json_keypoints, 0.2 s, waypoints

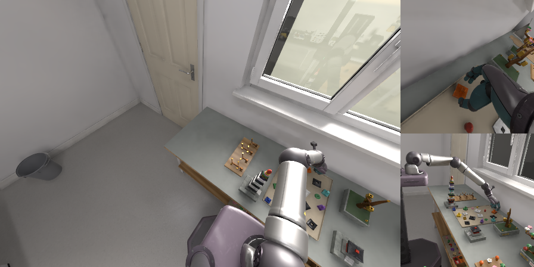R 756 -186 57, 16 7 -98, 38 -92 0, 47, tips 15 16 124, 24 78 125, 7 78 125, -10 40 66, -22 39 60. Base. Camera 3 199 932, 47 37 -80, 61 -79 0
{"arm": {"points": [736.0, -194.8, 175.2, 742.9, -155.1, 57.4, 768.4, -216.9, 57.0], "thumb": [15.2, 16.0, 124.0], "index": [23.6, 77.9, 125.2], "middle": [6.6, 77.8, 124.8], "ring": [-9.9, 40.5, 66.2], "little": [-21.7, 39.2, 60.0]}, "base": [0.0, 0.0, 0.000]}

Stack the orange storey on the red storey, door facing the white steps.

{"arm": {"points": [736.2, -194.9, 167.4, 744.1, -157.4, 49.5, 767.6, -215.2, 49.2], "thumb": [15.2, 21.0, 124.0], "index": [23.6, 75.9, 125.2], "middle": [6.6, 75.8, 124.8], "ring": [-9.9, 40.5, 65.3], "little": [-20.7, 39.2, 58.5]}}
